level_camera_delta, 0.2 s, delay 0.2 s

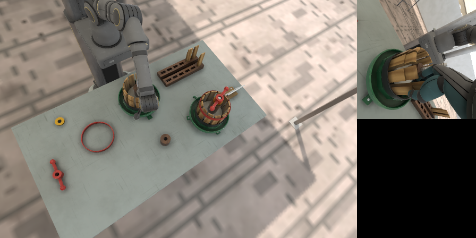R -41 856 454, 26 95 17, -55 0 83, 7, tips 12 29 104, 20 49 105, 6 49 105. Base. Camera 1775, 12 92 38, 99 -13 0

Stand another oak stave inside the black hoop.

R500512500500500500505t500497500i500504500m500503500 B500500500
